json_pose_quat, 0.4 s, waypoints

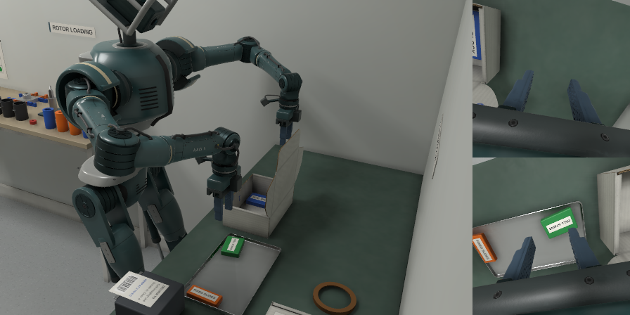R 414 -142 935, 0 0 -100, 2 100 0, 48. L 426 329 971, -1 1 -100, 0 100 1, 50. Base. Camera 858 -1064 1592, -37 82 -44, 91 42 3
{"right": {"position": [0.414, -0.142, 0.935], "rotation": [0.001, -0.011, -1.000, -0.002], "gripper": 0.048}, "left": {"position": [0.426, 0.329, 0.971], "rotation": [0.003, 0.000, -1.000, -0.007], "gripper": 0.050}, "base": [0.000, 0.000, 0.000]}

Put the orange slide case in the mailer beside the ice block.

{"right": {"position": [0.444, -0.288, 0.931], "rotation": [0.002, -0.014, -1.000, -0.002]}, "left": {"position": [0.427, 0.329, 0.971]}}
